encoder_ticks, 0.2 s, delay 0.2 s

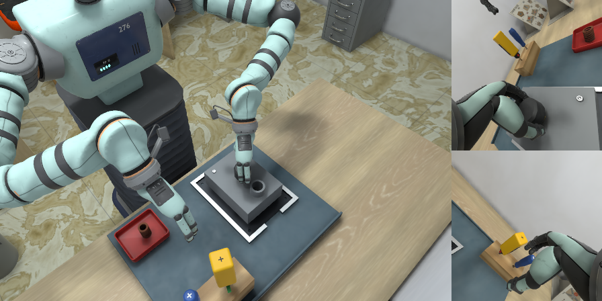R joints 72 52 -45 104 86 -107 92, 567 -160 289, 1 2 -100, 100 0 1, 62, tips 12 2 105, 18 77 106, 3 77 105. L joints 71 54 -74 111 68 -62 62, 485 81 130, -2 1 -100, -79 61 2, 51, tips 13 -8 105, 18 -71 106, 3 -71 105. Torso joints 252. Base. Camera 864 -262 877, -49 37 -79, 66 75 -5
2868,2645,1537,3232,3028,834,3096,62,12,2,105,18,77,106,3,77,105,2851,2659,1208,3316,2822,1344,2749,51,13,-8,105,18,-71,106,3,-71,105,252,0,0,2048

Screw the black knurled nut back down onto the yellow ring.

2869,2646,1537,3233,3028,834,3096,62,13,2,104,18,77,105,3,77,105,2872,2521,1203,3320,2866,803,3560,49,13,-10,105,18,-69,106,3,-68,105,252,0,0,2048
